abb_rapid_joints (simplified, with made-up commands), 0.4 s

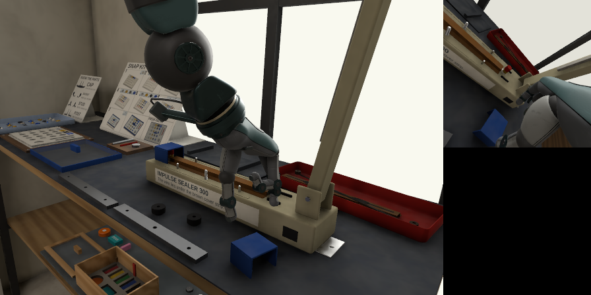R joints 90 26 135 -19 -14, 65 -445 98, -14 -3 -99, 18 -98 0, 45, tips 15 5 124, 15 88 125, 6 43 74. Torso joints 700. Base. Camera -299 -219 310, 87 -41 -28, -42 -91 3
MoveAbsJ [90.2,26.3,135.4,-19.5,-13.6], v10, fine, tool0;
g_MoveTo 45.1;
Set_thumb [15.0,5.5,124.2];
Set_index [15.4,87.8,125.2];
Set_middle [5.7,43.3,74.3];
Set_torso [699.8];
Set_base [0.0,0.0,0.0];

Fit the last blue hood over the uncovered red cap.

MoveAbsJ [91.0,32.0,134.4,-24.2,-14.2], v80, fine, tool0;
g_MoveTo 45.4;
Set_thumb [15.2,5.3,124.2];
Set_index [15.5,88.0,125.2];
Set_middle [5.7,43.3,74.4];
